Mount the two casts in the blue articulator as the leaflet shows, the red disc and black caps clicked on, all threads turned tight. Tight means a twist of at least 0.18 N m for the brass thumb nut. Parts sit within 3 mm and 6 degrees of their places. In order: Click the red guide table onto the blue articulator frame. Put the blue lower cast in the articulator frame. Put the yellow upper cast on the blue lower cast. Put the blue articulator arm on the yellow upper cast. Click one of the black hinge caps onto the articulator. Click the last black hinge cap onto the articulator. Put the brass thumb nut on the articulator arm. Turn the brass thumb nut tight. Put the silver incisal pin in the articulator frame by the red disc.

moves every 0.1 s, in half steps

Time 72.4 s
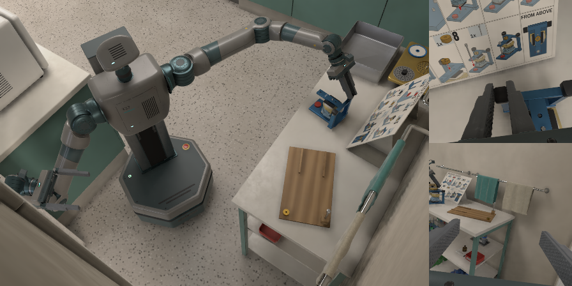C558 R356816402599508492492497400128e285891431 L633854527542579455427500431020e533814601

hold
L497496500500502500500
hold
hold
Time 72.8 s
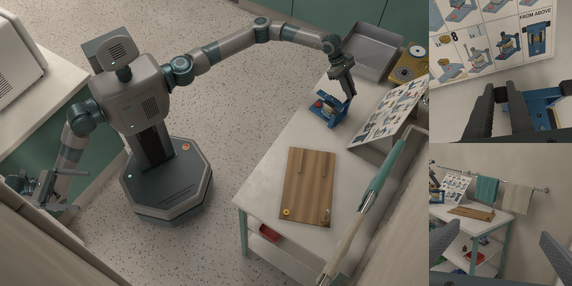C558 R356816402599508492492497400128e285891431 L633854526542579455427500432020e533814601

hold
L497500500
L497504500
L497506500
L498508501
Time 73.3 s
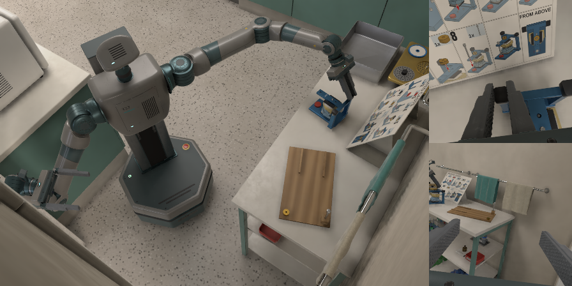C558 R356816402599508492492497400128e285891431 L633855526542579455427500432020e533814601

L497508502
L497508502
L496510501
L497514500
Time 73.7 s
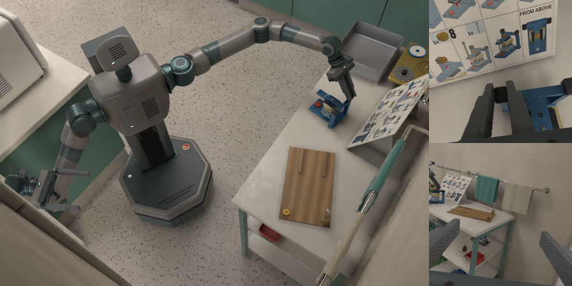C558 R356815402599508492492497400128e285891431 L633857526542579455427500432020e533814601

L497518500
L498518501
L498520501
L498516501
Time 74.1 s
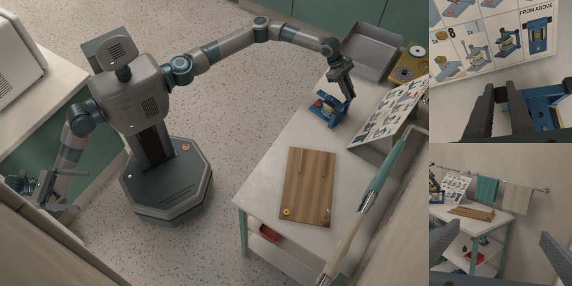C558 R356816402599508492492497400128e285891431 L633858526543578454427500432020e533814601

L498506501
L498494501
L498492501
hold
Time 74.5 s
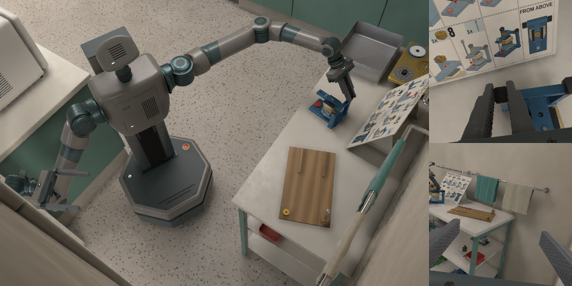C558 R356816402599508492492497400128e285891431 L633858526542579455427500432020e533814601

hold
hold
hold
L498494501
L498496501500500500517
